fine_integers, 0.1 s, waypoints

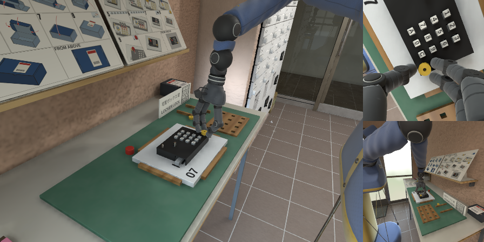R 572 -244 83, 4 16 -99, 87 -48 -5, 24, tips 0 -24 176, 15 22 178, -15 22 178. Base. Camera 289 493 522, 41 -79 -46, -87 -49 6
57189,-24440,8322,-26038,-15276,-1688,2359,0,-2382,17635,1517,2223,17770,-1517,2230,17787,0,0,0

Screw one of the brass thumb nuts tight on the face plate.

57218,-24472,8278,-26532,-14328,-1584,1528,0,-1982,17635,1517,1823,17770,-1517,1730,17787,3,2,8
